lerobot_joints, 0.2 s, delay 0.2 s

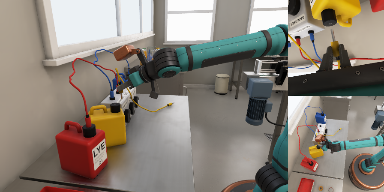R joints -33 -10 110 -49 33 60, 668 284 267, 86 7 -50, -8 100 0, 16. Camera 180 866 497, 52 -79 -34, -84 -54 -2
{"j1.pos": -33.0, "j2.pos": -9.6, "j3.pos": 109.9, "j4.pos": -49.4, "j5.pos": 33.1, "j6.pos": 59.5, "grip.pos": 15}

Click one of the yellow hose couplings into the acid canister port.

{"j1.pos": -29.4, "j2.pos": -7.3, "j3.pos": 111.0, "j4.pos": -55.4, "j5.pos": 23.4, "j6.pos": 62.9, "grip.pos": 0}
